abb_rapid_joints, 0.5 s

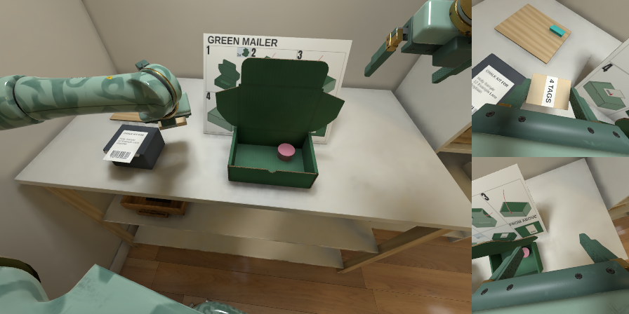R joints 127 36 -97 94 115 -92 -101, 620 -160 292, 49 6 -87, 13 -99 0, 110. L joints 90 62 -85 125 81 -116 -43, 530 341 122, 52 38 -76, 59 -81 0, 75. Torso joints 244. Base. Camera 179 25 473, 60 21 -77, 33 -94 0
T_ROB_R: MoveAbsJ [126.5,35.6,-96.9,93.5,114.6,-92.3,-100.6], vmax, fine, tool0;
T_ROB_R: g_MoveTo 110.0;
T_ROB_L: MoveAbsJ [90.5,62.2,-84.9,125.0,81.5,-116.4,-43.5], vmax, fine, tool0;
T_ROB_L: g_MoveTo 74.7;
Set_torso [244.1];
Set_base [0.0,0.0,0.0];

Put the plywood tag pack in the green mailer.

T_ROB_R: MoveAbsJ [126.6,35.6,-96.9,93.6,114.5,-92.3,-100.5], vmax, fine, tool0;
T_ROB_L: MoveAbsJ [91.2,45.2,-86.8,125.0,86.0,-123.5,-37.0], vmax, fine, tool0;
T_ROB_L: g_MoveTo 64.7;
